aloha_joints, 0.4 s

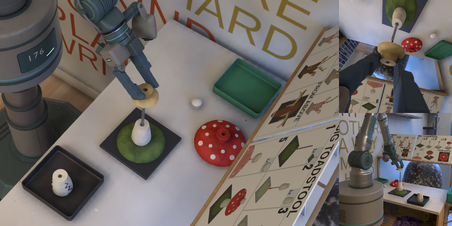R joints -4 18 137 -2 -18 2, 553 35 267, 67 5 -74, -7 100 1, 37. Torso joints 318. Camera 997 -574 1317, -29 46 -84, 77 63 8
[-0.061, 0.319, 2.398, -0.039, -0.309, 0.037, 0.41, 0.318]

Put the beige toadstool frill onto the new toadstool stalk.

[-0.059, 0.355, 2.401, 0.018, -0.356, -0.013, 0.38, 0.318]
